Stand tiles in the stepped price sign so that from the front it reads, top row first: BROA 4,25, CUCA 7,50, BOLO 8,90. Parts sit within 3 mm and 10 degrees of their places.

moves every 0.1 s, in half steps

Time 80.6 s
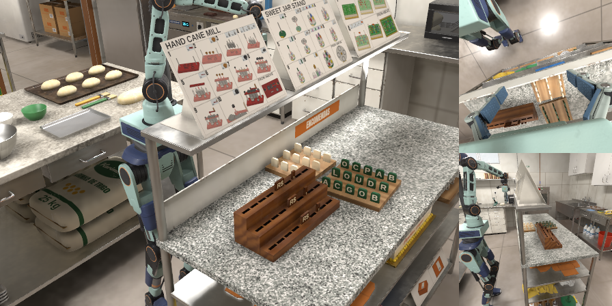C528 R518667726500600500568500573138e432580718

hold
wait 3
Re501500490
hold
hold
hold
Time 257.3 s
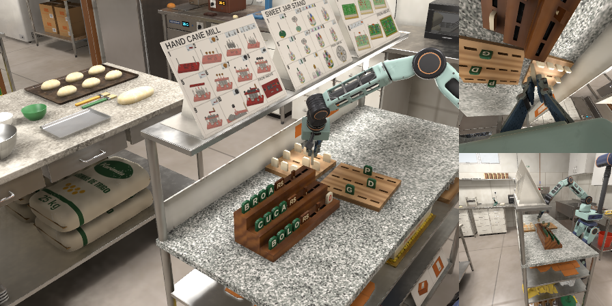C528 R570712646508586551401499516008e643613597

R514508399499552499500
R512518400499550499500e459524469
R512536406499548499500
R512550414499544499500
R510558424499540499500
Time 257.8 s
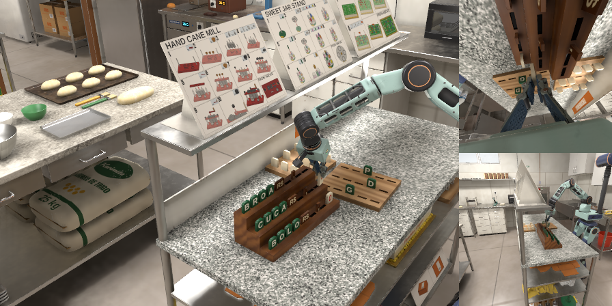C528 R573720620529586542418500558008e632619588

R508558434499534499500
R505554461500520500500
R502552485
R500542497
R500530500499500501500
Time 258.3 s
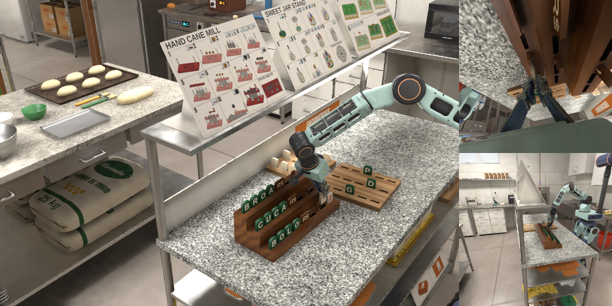C528 R574733613535586538426500567008e625628585

R500520500
R501512501
R500506500
R500504500
Re500504506
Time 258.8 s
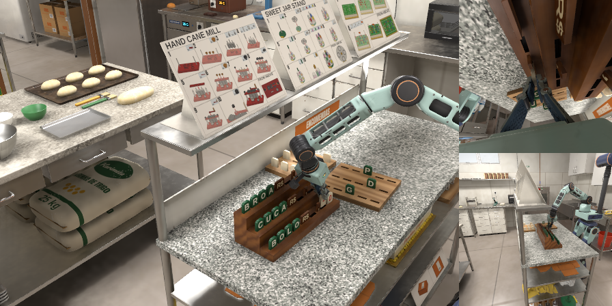C528 R574736613534586537426500568008e625629585

R500502500
hold
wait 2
R500502500
R501506499
R501508499
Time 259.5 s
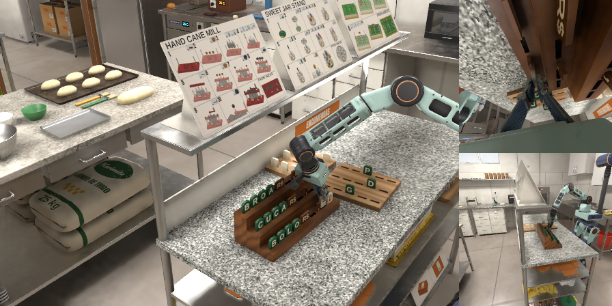C528 R574737613534586537426500568008e625630586

R500510500
R500510500
R500512500
R500512500
R500512500
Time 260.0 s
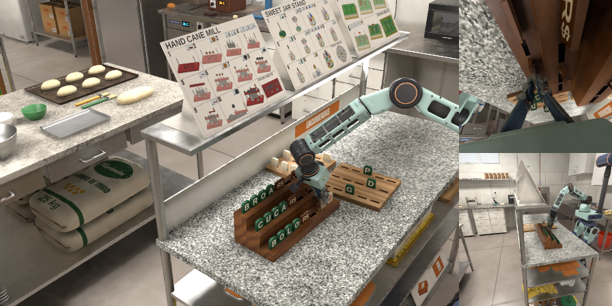C528 R574740613534586537426500568008e624632586

R500510500
R500508500
hold
hold
R500500500
hold
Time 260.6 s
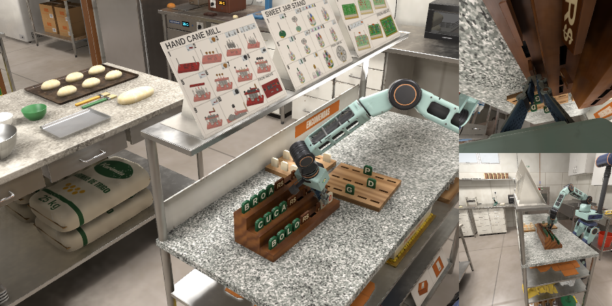C528 R574741613534586538426500567008e624632586

hold
hold
R500500500500500500510
R500500500500500500506
hold
hold
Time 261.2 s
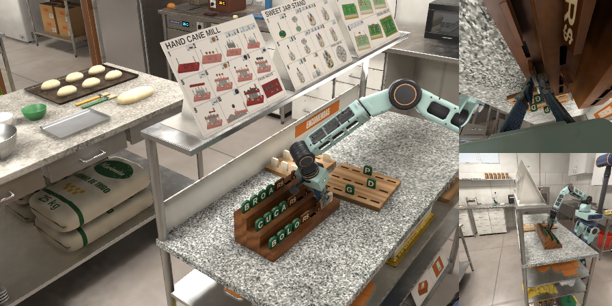C528 R574741613534586538426500567014e624632586

R500496500
R500484500
R500464500
R500440503
R496426514500492500500
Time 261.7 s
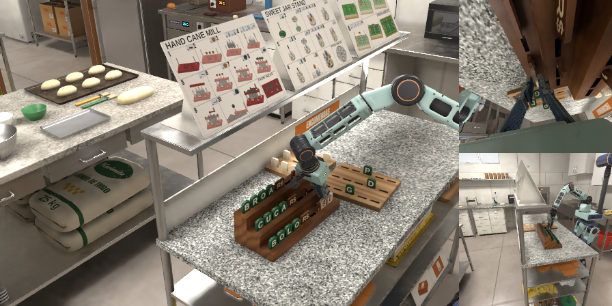C528 R574734613534586538426500567014e626628585

R483428544500472500500
R473442572500454500500
R467458592501444499500e532476533
R465474596501440499500
R463490603500438500500
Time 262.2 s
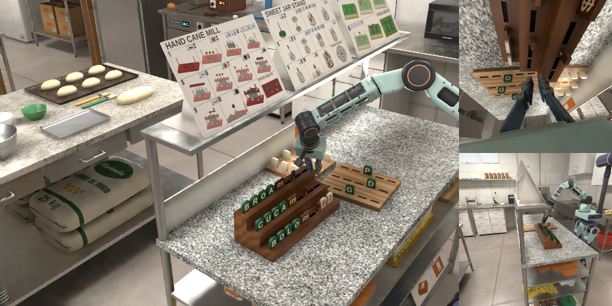C528 R567719633516586548405500531014e634619591

R462498604500436500500
R462502604501434501500
R461508603501434501500
R462518601500436503500
R461526600500436503500e538542576
